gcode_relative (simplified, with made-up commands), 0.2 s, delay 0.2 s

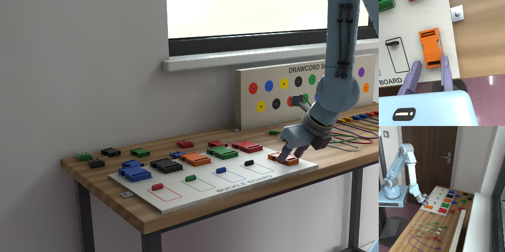R 417 -235 833, 53 -19 -82, -34 -94 -1, 41. Base. Camera -1 738 1160, 58 -78 -24, -80 -60 -3

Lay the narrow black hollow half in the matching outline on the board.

G91 G1 X39.5 Y13.7 Z10.4 A-0.2 B0.4 C1.0 S41.1
